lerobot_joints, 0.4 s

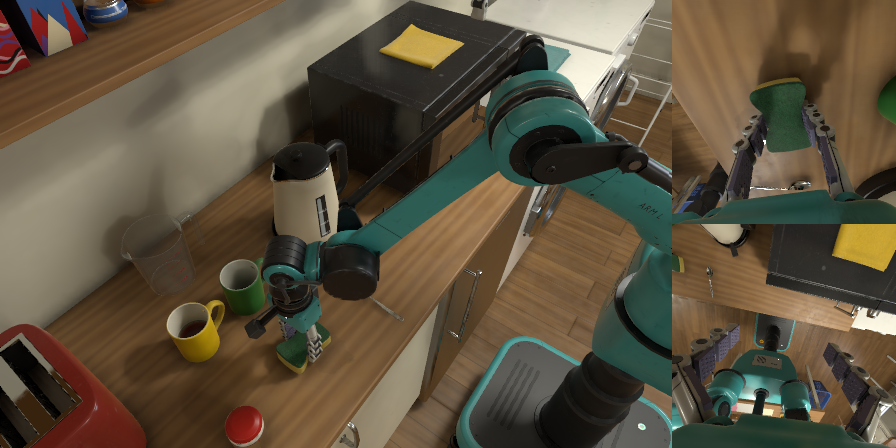R joints -19 11 81 0 90 19, 497 -15 484, 0 0 -100, 0 -100 0, 116. L joints 34 58 140 0 90 56, 536 521 21, -1 0 -100, 100 0 -1, 45. Torso joints 297. Camera 180 809 846, 45 -51 -74, -78 -62 -4
{"right_j1.pos": -19.2, "right_j2.pos": 11.0, "right_j3.pos": 81.0, "right_j4.pos": 0.0, "right_j5.pos": 89.9, "right_j6.pos": 19.1, "right_grip.pos": 100, "left_j1.pos": 33.9, "left_j2.pos": 58.2, "left_j3.pos": 140.2, "left_j4.pos": -0.4, "left_j5.pos": 90.2, "left_j6.pos": 55.8, "left_grip.pos": 39, "t1.pos": 297.0}

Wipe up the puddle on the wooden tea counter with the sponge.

{"right_j1.pos": -19.2, "right_j2.pos": 10.9, "right_j3.pos": 81.0, "right_j4.pos": -0.1, "right_j5.pos": 89.9, "right_j6.pos": 19.2, "right_grip.pos": 100, "left_j1.pos": 33.9, "left_j2.pos": 53.9, "left_j3.pos": 147.2, "left_j4.pos": 0.0, "left_j5.pos": 89.8, "left_j6.pos": 55.8, "left_grip.pos": 36, "t1.pos": 296.9}
